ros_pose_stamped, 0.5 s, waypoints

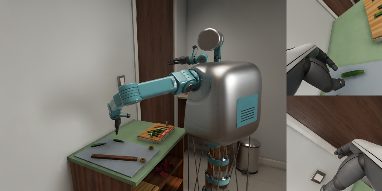R 463 -28 507, 37 93 -3, 90 -37 -23, 96, tips 15 -12 123, 21 106 124, 4 106 125. L 422 468 93, 6 9 -99, -87 49 0, 15, tips 15 -26 125, 15 -68 125, 6 -44 74. Base. Camera -719 957 615, 83 -51 -23, -53 -85 -4
right_pose: {position: {x: 0.4634, y: -0.0282, z: 0.5068}, orientation: {x: -0.638, y: -0.331, z: -0.528, w: 0.452}}
right_gripper: {position: 0.0960}
right_thumb: {thumb_x: 0.0150, thumb_y: -0.0120, thumb_z: 0.1231}
right_index: {index_x: 0.0212, index_y: 0.1056, index_z: 0.1243}
right_middle: {middle_x: 0.0040, middle_y: 0.1063, middle_z: 0.1253}
left_pose: {position: {x: 0.4219, y: 0.4680, z: 0.0934}, orientation: {x: -0.505, y: 0.861, z: 0.026, w: 0.048}}
left_gripper: {position: 0.0151}
left_thumb: {thumb_x: 0.0153, thumb_y: -0.0256, thumb_z: 0.1247}
left_index: {index_x: 0.0153, index_y: -0.0675, index_z: 0.1252}
left_middle: {middle_x: 0.0064, middle_y: -0.0438, middle_z: 0.0742}
base: {forward: 0.0000, left: 0.0000, turn_left: 0.000}

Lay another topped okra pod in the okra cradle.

left_pose: {position: {x: 0.4654, y: 0.5894, z: 0.0602}, orientation: {x: -0.632, y: 0.755, z: 0.111, w: 0.133}}
left_gripper: {position: 0.0149}
left_thumb: {thumb_x: 0.0154, thumb_y: -0.0255, thumb_z: 0.1247}
left_index: {index_x: 0.0151, index_y: -0.0680, index_z: 0.1260}
base: {forward: -0.0002, left: -0.0001, turn_left: 0.000}
